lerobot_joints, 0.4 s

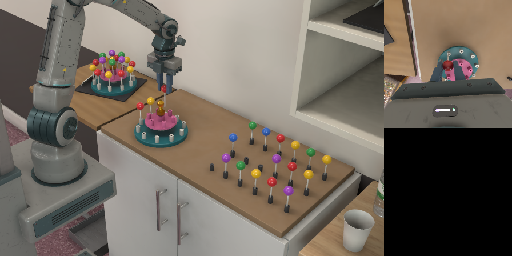R joints -21 18 -24 111 11 52 -20, 506 12 153, 1 3 -100, 19 -98 -2, 26. Torso joints 459. Base. Camera -565 -1136 976, 61 58 -53, 69 -72 1
{"j1.pos": -21.1, "j2.pos": 18.0, "j3.pos": -24.0, "j4.pos": 111.5, "j5.pos": 11.1, "j6.pos": 52.1, "j7.pos": -19.9, "grip.pos": 23, "t1.pos": 459.2, "forward.pos": 0.0, "left.pos": 0.0, "turn_left.pos": 0.0}

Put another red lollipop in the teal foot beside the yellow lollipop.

{"j1.pos": -21.1, "j2.pos": 19.2, "j3.pos": -23.7, "j4.pos": 113.5, "j5.pos": 11.1, "j6.pos": 48.7, "j7.pos": -19.8, "grip.pos": 19, "t1.pos": 459.2, "forward.pos": 0.0, "left.pos": 0.0, "turn_left.pos": 0.0}
